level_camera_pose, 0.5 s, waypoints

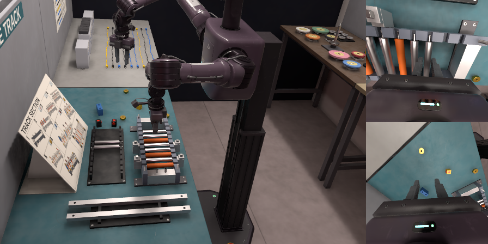R -244 679 1594, 0 100 0, 94 0 -35, 40. L -53 844 1239, 0 100 0, -16 0 99, 22. Base. Camera 898, 4 53 84, 100 -8 0
R439670649500600500594500465040 L487711560500600500484500599022 B500500500

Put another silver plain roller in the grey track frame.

L485705559
